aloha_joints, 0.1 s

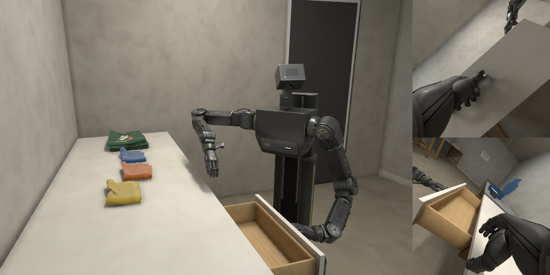R joints 97 83 -111 137 71 -31 11, 406 -194 868, 14 15 -98, 66 72 21, 53, tips 13 7 105, 18 72 105, 3 73 105, -10 73 102, -24 75 92. L joints -19 18 1 90 139 -47 -124, 419 185 673, 68 -54 -49, -39 30 -87, 0, tips 53 -81 66, 19 -58 82, 4 -59 87, -10 -57 83, -27 -56 74. Torso joints 621. Base. Camera 1438 598 1372, -75 -61 -24, -63 78 -2
[-0.337, 0.312, 0.023, 1.572, 2.422, -0.825, -2.172, 0.00, 0.053, -0.081, 0.066, 0.019, -0.058, 0.082, 0.004, -0.059, 0.087, -0.010, -0.057, 0.083, -0.027, -0.056, 0.074, 1.685, 1.457, -1.930, 2.382, 1.243, -0.545, 0.201, 0.66, 0.013, 0.007, 0.105, 0.018, 0.072, 0.105, 0.003, 0.073, 0.105, -0.010, 0.073, 0.102, -0.024, 0.075, 0.092, 0.621, 0.000, 0.000, 0.000]

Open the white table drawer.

[-0.367, 0.300, 0.051, 1.579, 2.437, -0.850, -2.194, 0.00, 0.053, -0.081, 0.067, 0.019, -0.058, 0.082, 0.004, -0.059, 0.087, -0.010, -0.057, 0.083, -0.026, -0.054, 0.073, 1.685, 1.458, -1.929, 2.385, 1.242, -0.546, 0.203, 0.66, 0.013, 0.006, 0.105, 0.018, 0.072, 0.105, 0.003, 0.073, 0.105, -0.010, 0.073, 0.102, -0.024, 0.076, 0.092, 0.621, 0.000, 0.000, 0.000]
